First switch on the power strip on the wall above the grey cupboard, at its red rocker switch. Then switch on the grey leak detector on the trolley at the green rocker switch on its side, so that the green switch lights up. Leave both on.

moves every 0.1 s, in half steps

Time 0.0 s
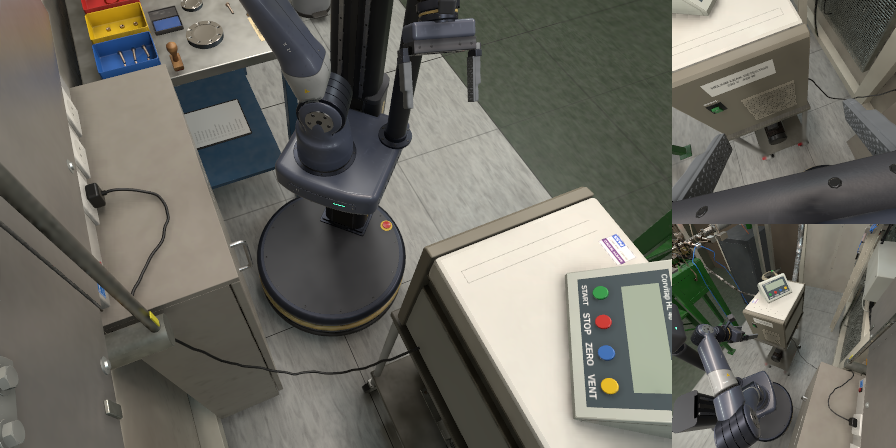C559 R544648398510571431403491477110e457615456

R498500501500500500460
R491502495500504500460
R479504485500508500460
R459506469495516498460
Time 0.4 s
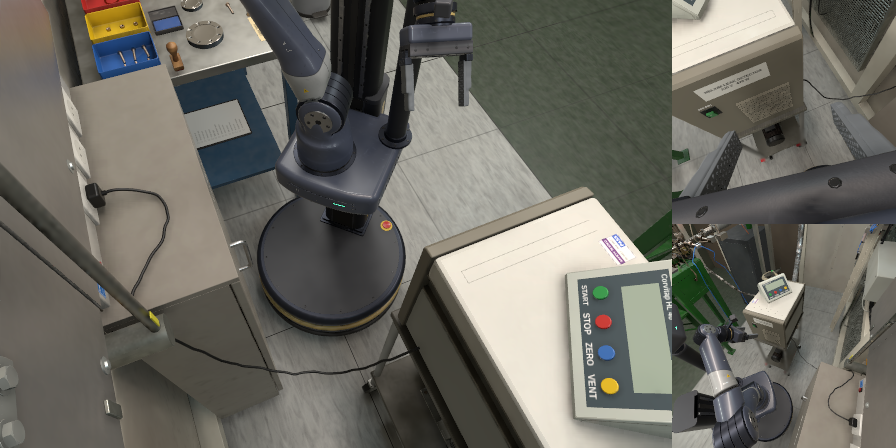C559 R541649396507571430402491481084e457616458

R438510454491526495460
R425514444488532492460
R418516443486534493460
R417516446486536497460
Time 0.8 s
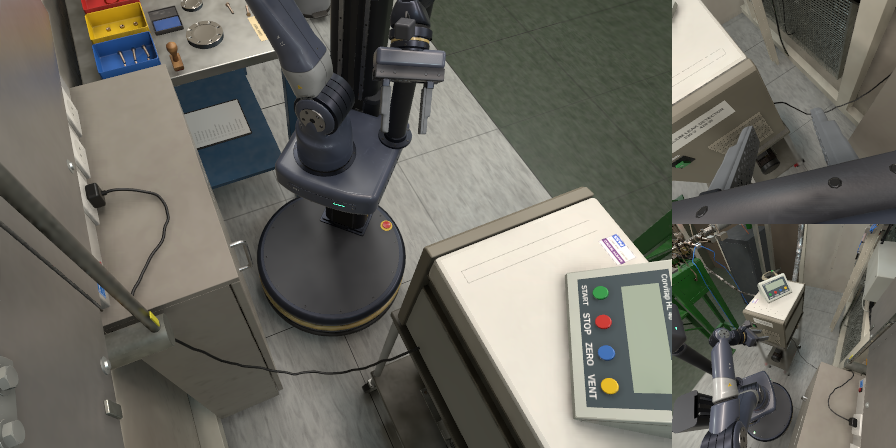C559 R525652384493564424400495506048e456618468

R413516447487538499460
R412516450489538500460
R410516450490538502465
R407518452491538504500
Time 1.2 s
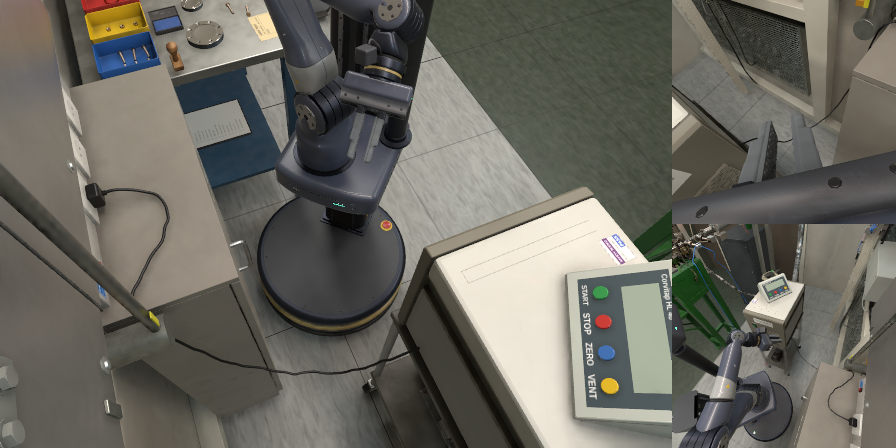C559 R506656373470558424406496534012e465617478

R405520453493536503500
R399522455493538505500
R397522456494538507500
R396524458496536506500
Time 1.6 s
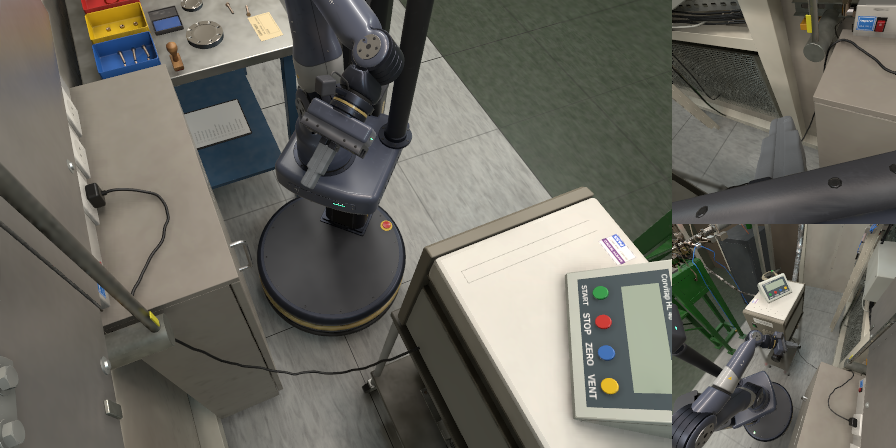C559 R485660363448554433419495559000e480613478

R392524463495534504500
R391524467495532504500
R390526470497530503500
R389528472497528503500
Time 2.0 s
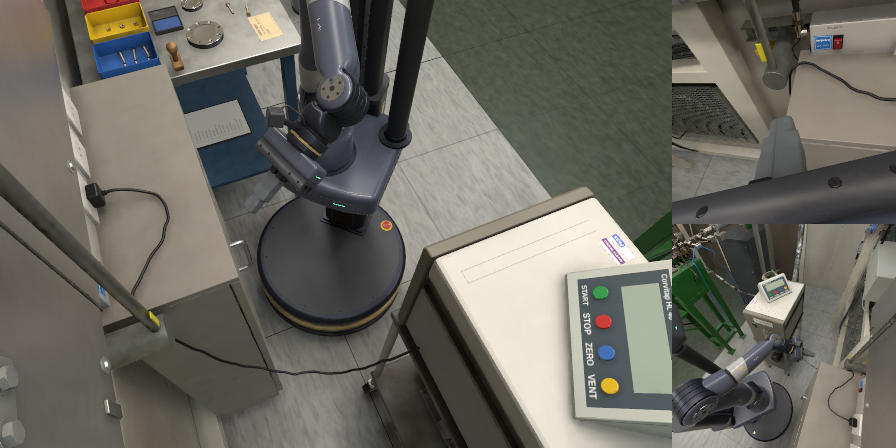C559 R461666356433551446435495576000e493609468

R391526478496524502500
R391528482496522502500
R393528486496522502500
R391530489496520500500
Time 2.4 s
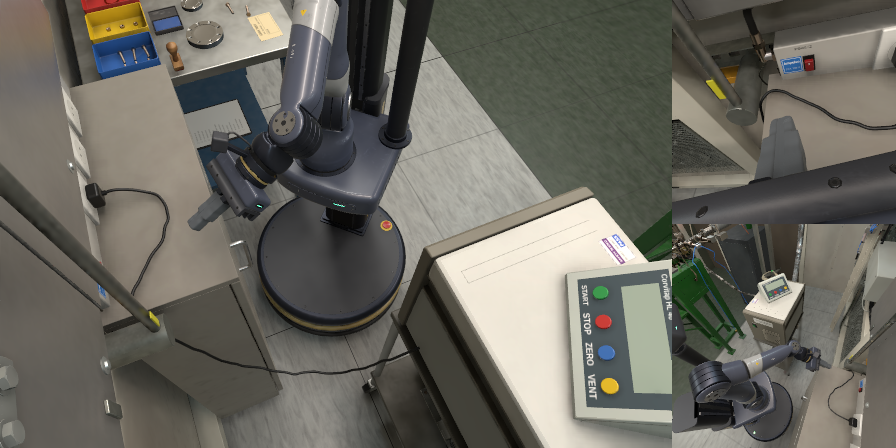C559 R437672352424549457449497586000e496607453

R393532492496518500500
R394534494497518499500
R403534495497514497500
R418532495497512499500
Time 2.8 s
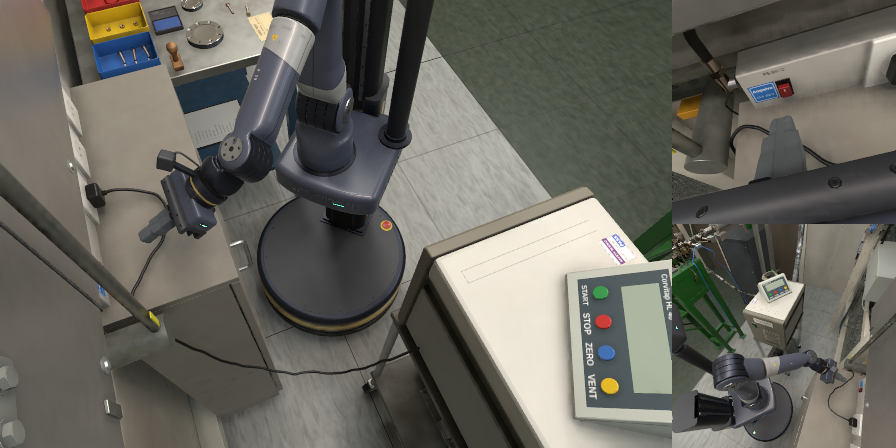C559 R415680351421550465460500592000e491608439

R446524494500508500500
R472514496500504500500
hold
hold
hold
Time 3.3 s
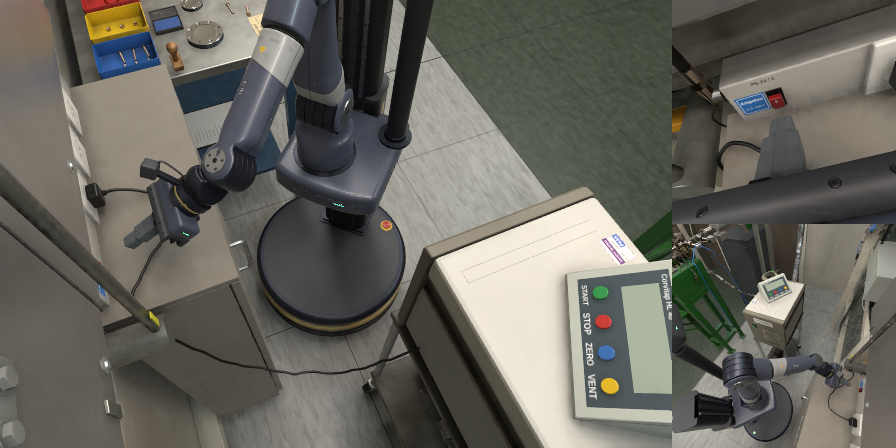C559 R410682350420550467462500593000e488609433

R499500498
R494508496
R488518492
R478530483
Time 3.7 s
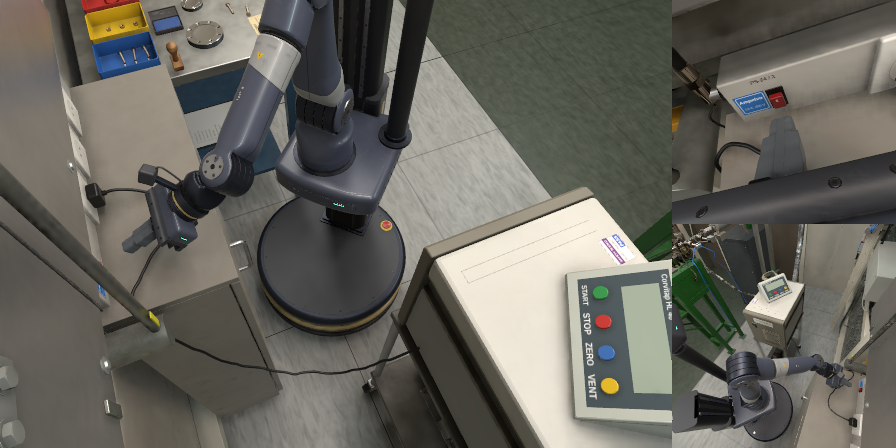C559 R408685348420550467462500593000e486609431

R467536479
R466532480499502498500
R469520483
R476510490500500500500
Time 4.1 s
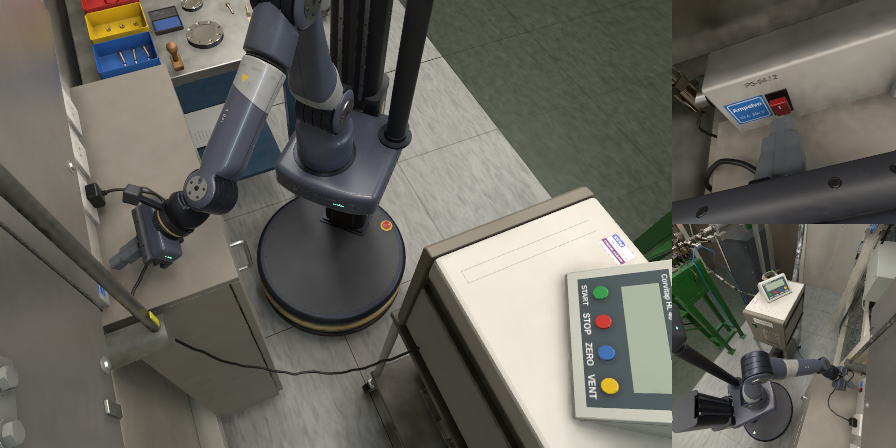C559 R401691344420550468463500593000e481612422

R482502494
R488498496
R490498498
R491496499
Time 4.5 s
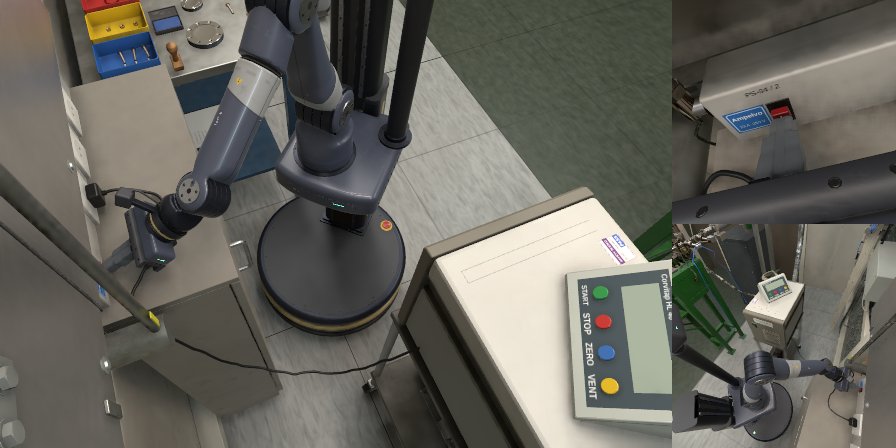C559 R399691343420550468463500593000e479613421

R491496499
R493498499
R496500500
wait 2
R510498504
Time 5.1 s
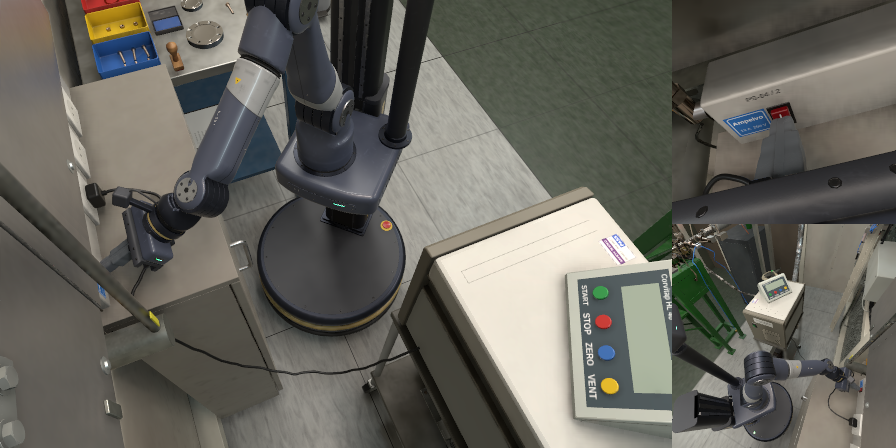C559 R398690343420550468463500593000e479613421

R527496508
R558494515500498500500
R585494517501492497500
R599494513502484495500
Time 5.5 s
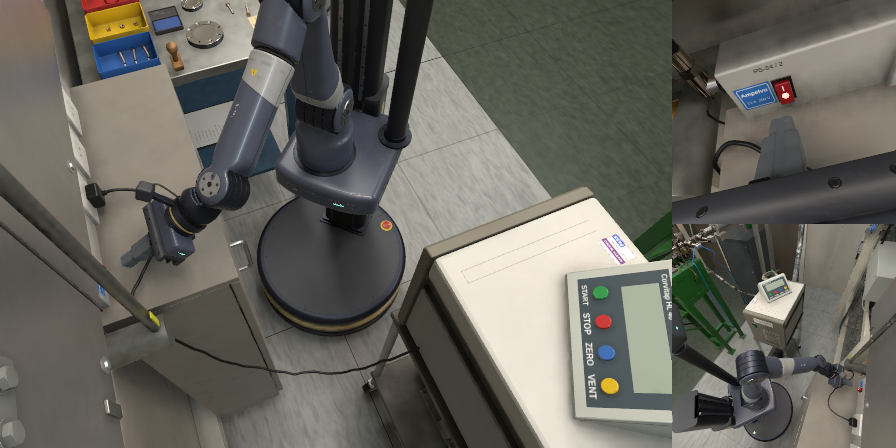C559 R410690345421551466460500592000e485610426

R606496510504478494500
R609498507504474494500
R610498504503472492500
R613500505503472492500
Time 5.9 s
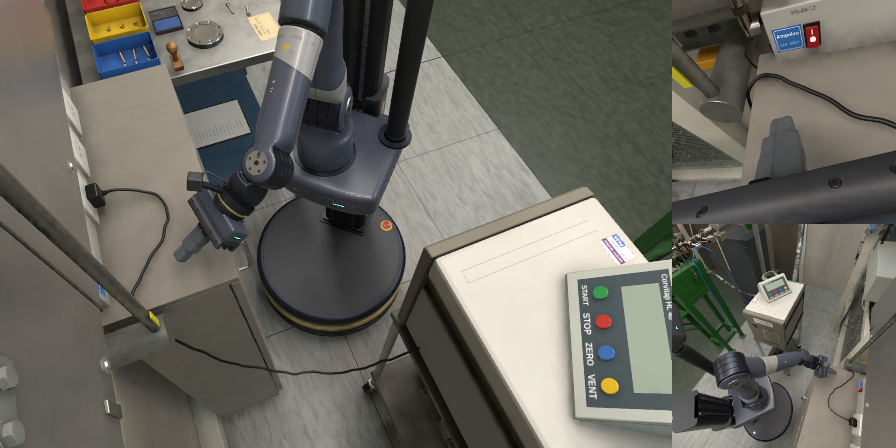C559 R434689347431555453444500583000e492607439

R610500509504472494500
R610500509504472494500
R609500511504472494500
R609500511505472496500
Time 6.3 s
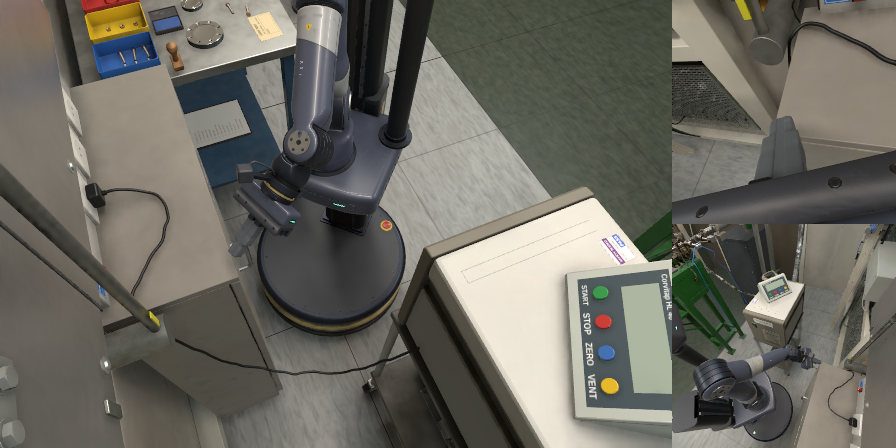C559 R458689349443559442428500570000e495607451

R609500513503472497500
R608502516503472497500
R608500520503472497500
R611500521503472497500
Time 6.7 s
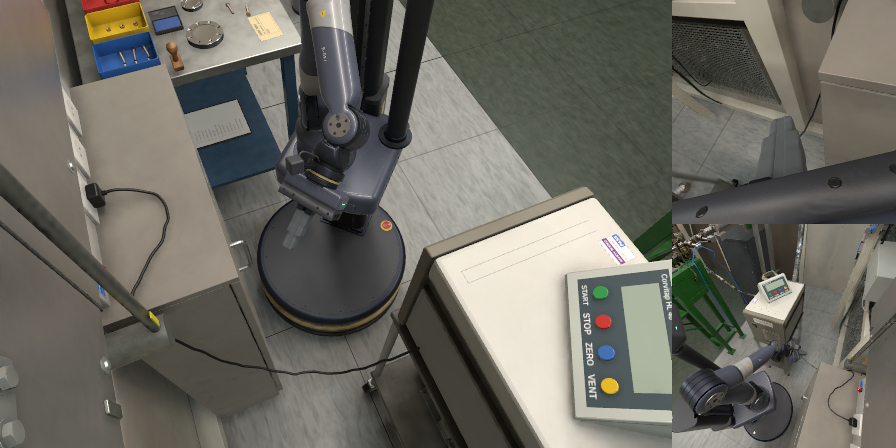C559 R481689352457561433416500554000e493608460

R611500523504472498500
R608500525504472498500
R608500527503472497500
R607500527503472497500
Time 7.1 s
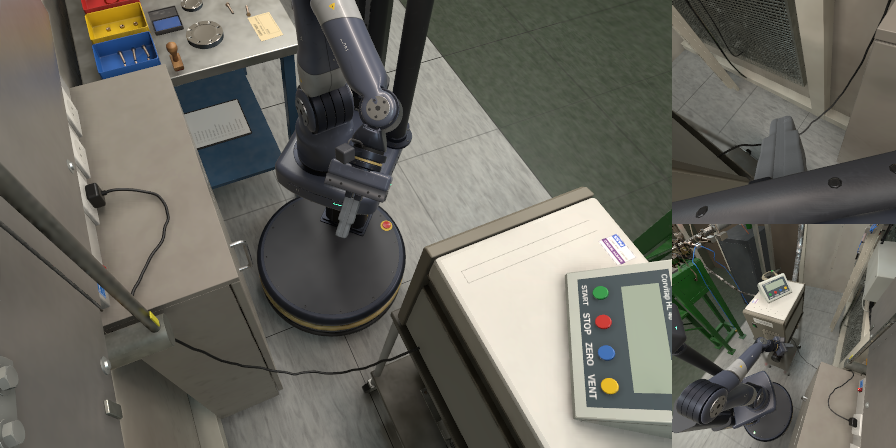C559 R505689358472563427406500535000e487609463

R605500530504472498500
R607500534502470499500
R606500536501472497500
R606500536501472497500
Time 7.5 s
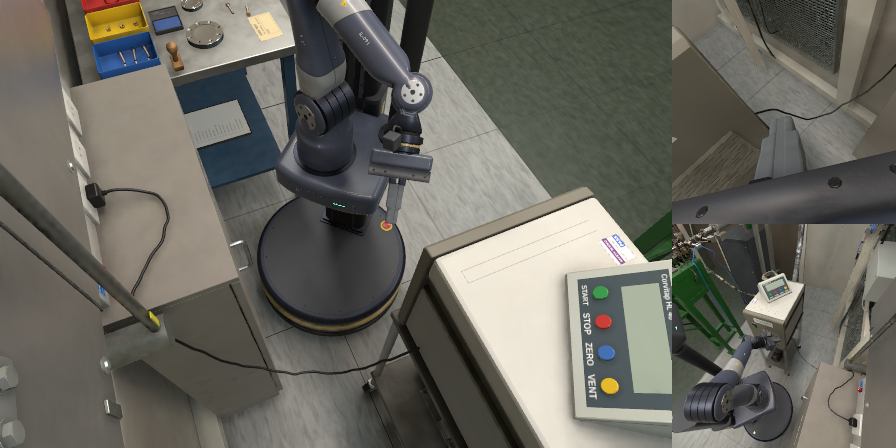C559 R528689365488564424401500515000e483608459

R607500538502472499500
R606502541502472499500
R606502541502472499500
R604502542502472499500
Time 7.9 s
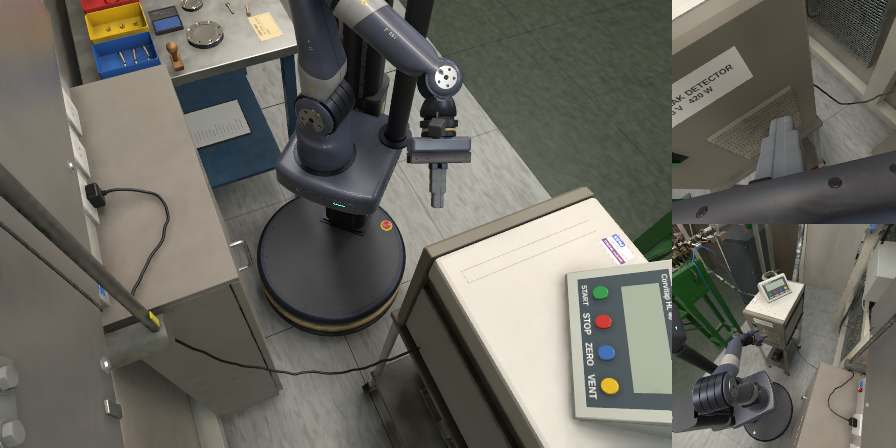C559 R551689374503564423400499495000e487607453

R604502543501470497500
R603506546501470497500
R602508542502472499500
R600510539500474500500
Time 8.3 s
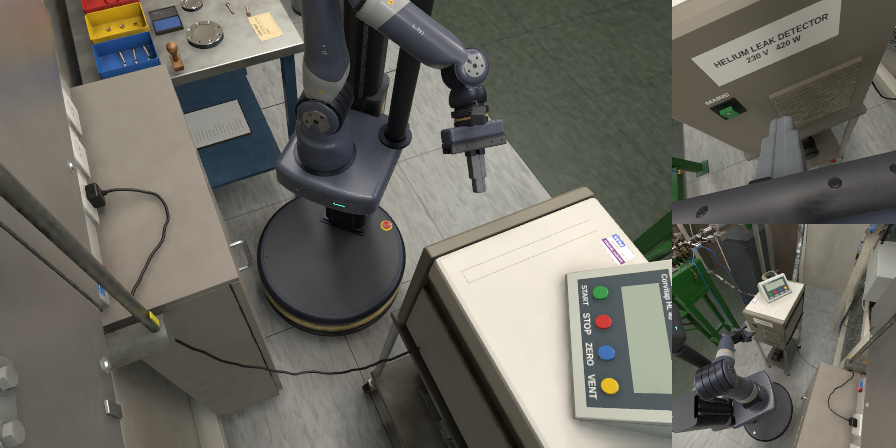C559 R573690383520564426403500474000e495607448

R593514531500476500500
R564518513502484499500
R536518498
R514510497
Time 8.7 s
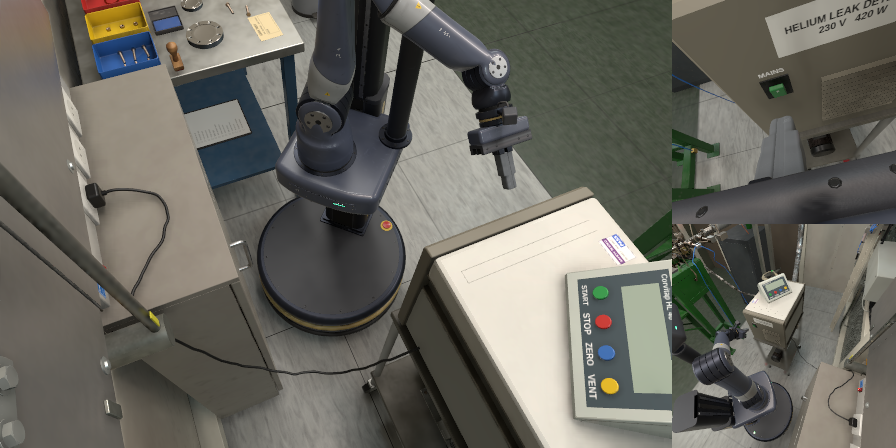C559 R588694386528565429407500463000e506608445

R502502499
hold
hold
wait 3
R496498500
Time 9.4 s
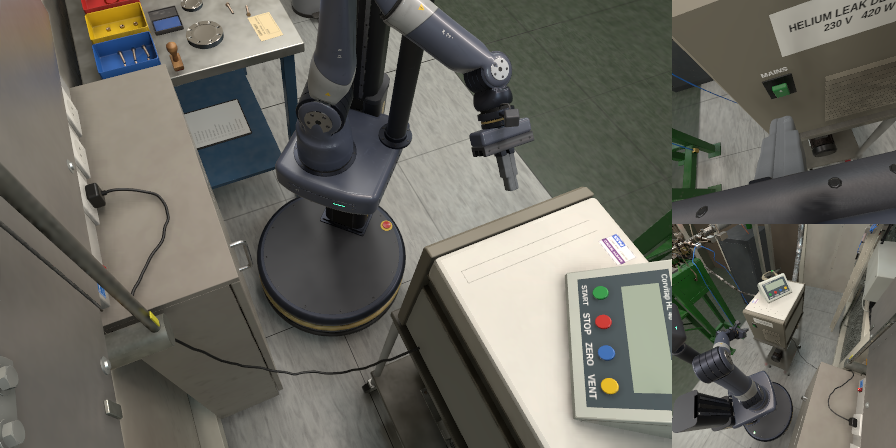C559 R589694386528565429407500463000e506608445

hold
hold
hold
R500510496
R503524486
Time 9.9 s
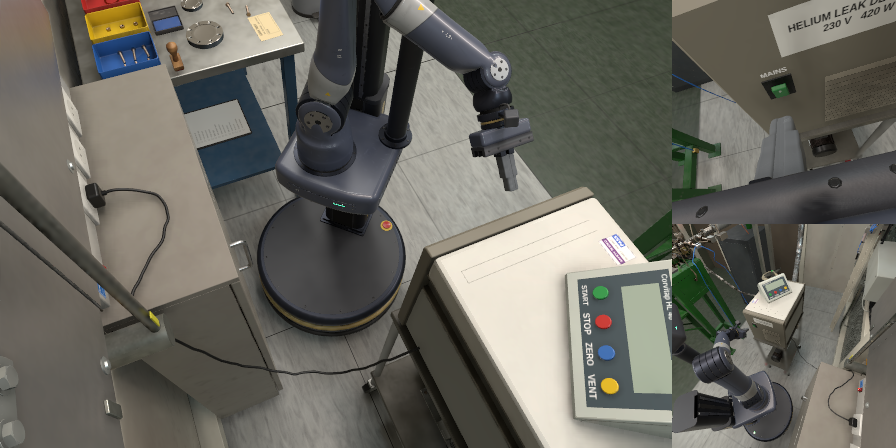C559 R589695386528565429407500463000e507608445

R510540472
R514550460499500498500
R517542456
R514528460
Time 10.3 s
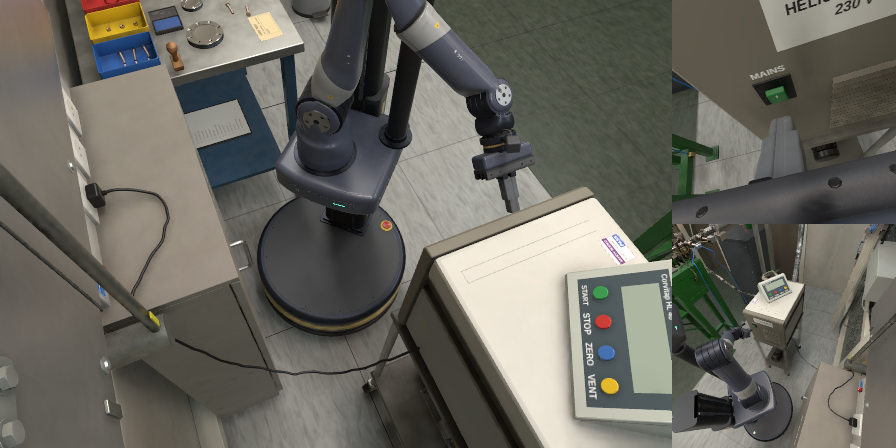C559 R592704378528564429407500463000e517610440

R509512470
R505502481
R504498488
R502498490
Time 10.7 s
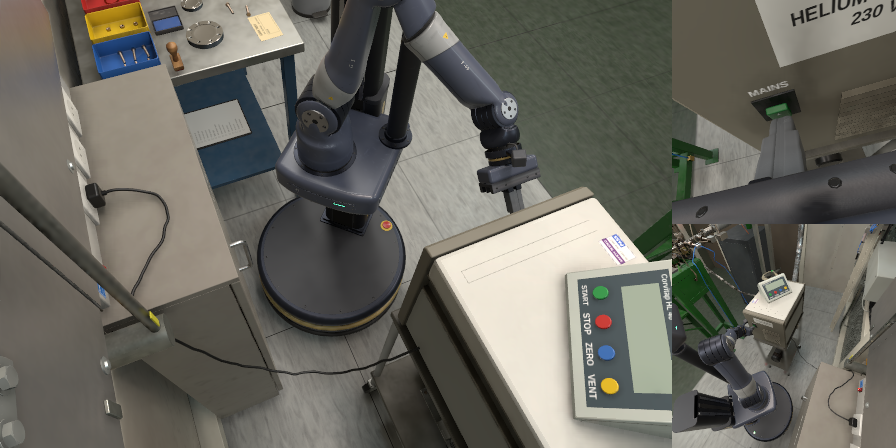C559 R594706373528564429407500463000e521611437

R501496491
R501494493
hold
hold
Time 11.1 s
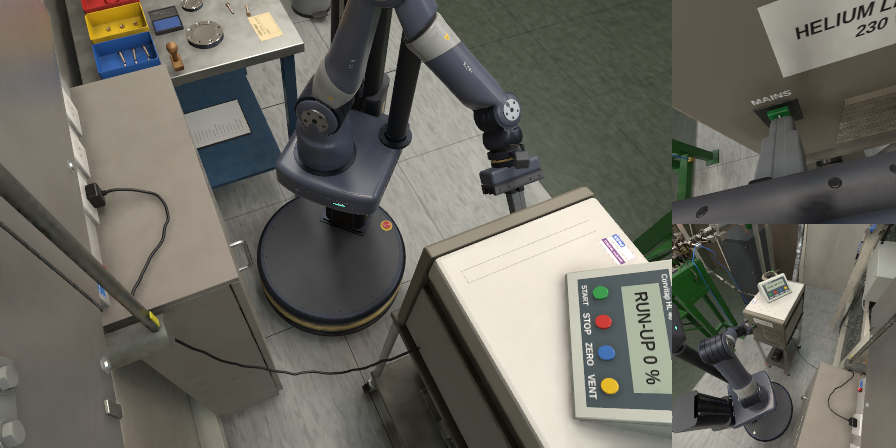C559 R595705371528564429407500463000e521611437

R496498506498500501540
R492496516498500501540
R485488532500500500540
R479480543500500500540
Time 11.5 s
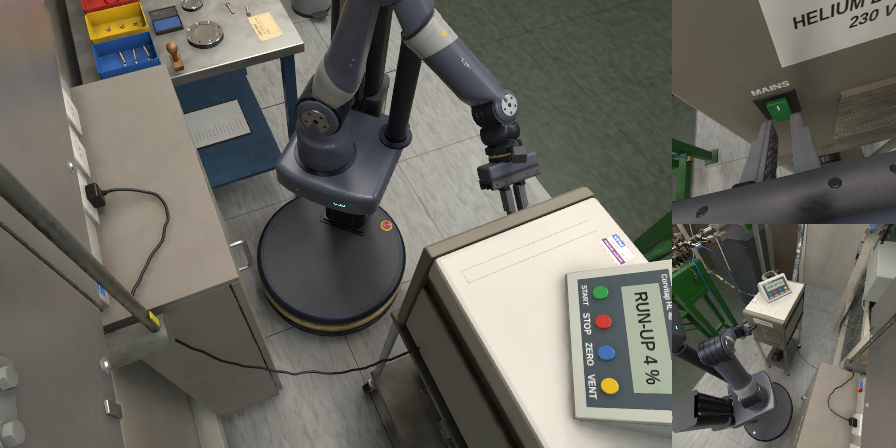C559 R593704375528564428407500463020e519611439

R479470550500500500540
R478464550500500500540
R479460548500500500540
R480458545500500500540
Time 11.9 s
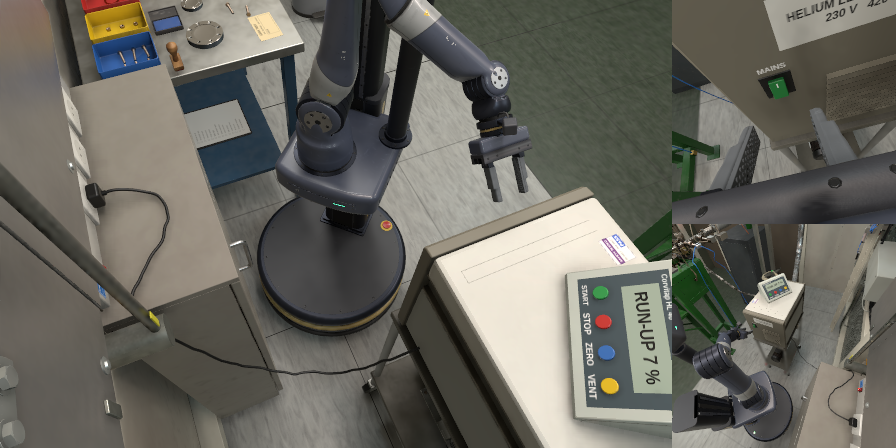C559 R589697386528564428407500463056e509608444

R483456542500500500540
R485458537500500500540
R488468524500500500536
R493480514
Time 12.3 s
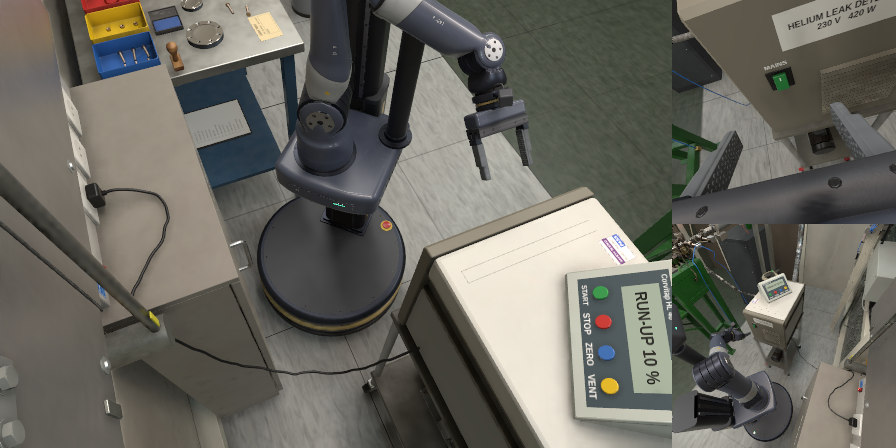C559 R586689394528564428407500463092e499607447

R496492506
hold
hold
R498498501
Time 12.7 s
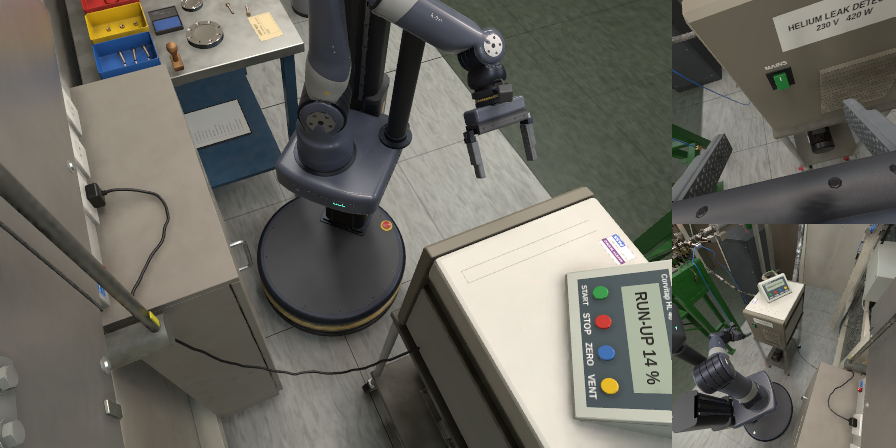C559 R586688394528564428407500463110e498607448

hold
hold
hold
hold
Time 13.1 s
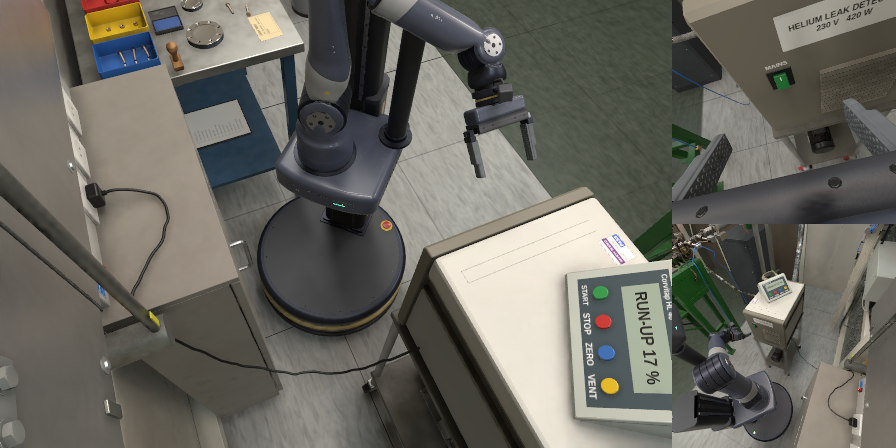C559 R586688395528564428407500463110e498607448

hold
hold
hold
hold
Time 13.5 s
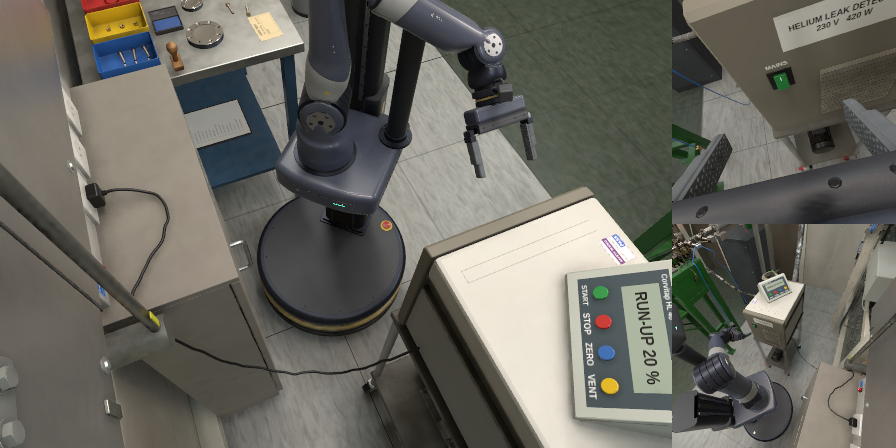C559 R586688395528564428407500463110e498607448

hold
hold
hold
hold
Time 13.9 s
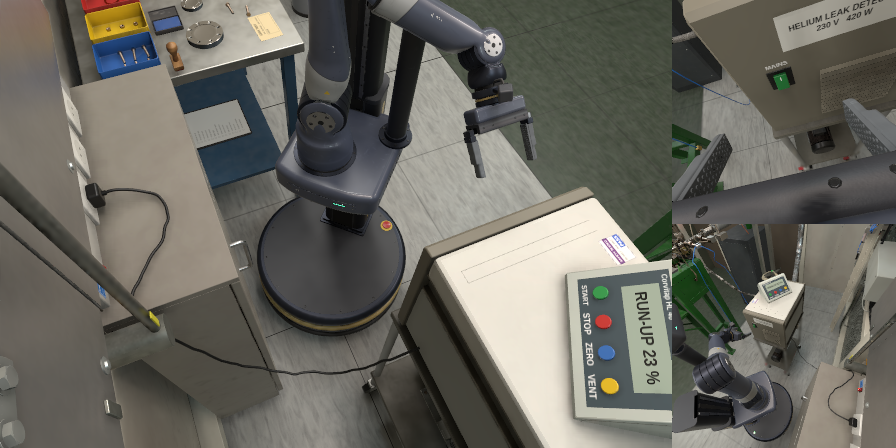C559 R586688395528564428407500463110e498607448

done
